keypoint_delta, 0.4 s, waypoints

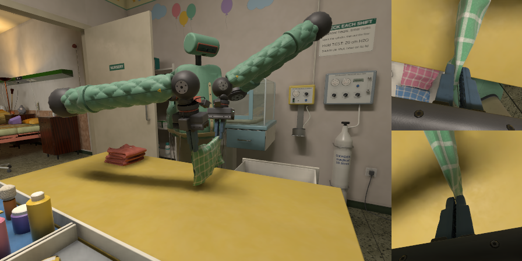R -10 162 652, 10 98 17, 87 0 -50, 2. L 97 159 836, -9 98 -15, -87 0 50, 10. Base. Camera 1143, 0 16 99, 100 2 0

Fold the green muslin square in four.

R500499500504500497496500501 L500500500504500498496500503 B500500500
